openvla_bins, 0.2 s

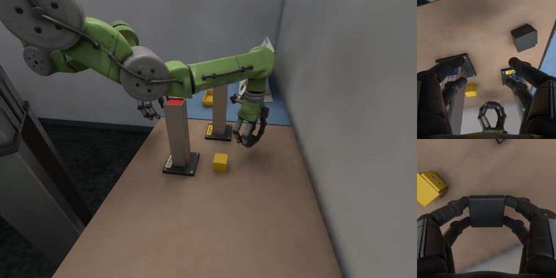R 141 -3 688, 1 80 60, 71 -43 56, 47, tips 18 -31 146, 18 32 146, -18 32 146, -18 -31 146. L -178 -106 725, 32 79 52, 38 -61 69, 64, tips 18 40 147, 18 -40 147, -18 -40 146, -18 40 147. Base. Camera 492, -1 -80 -60

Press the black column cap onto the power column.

123 99 96 127 111 114 66 128 128 128 128 128 128 128 128 128 128 128 128 128 128 128 128 128 128 131 128 128 128 128 128 128 128 128 128 128 128 128 128 128 128
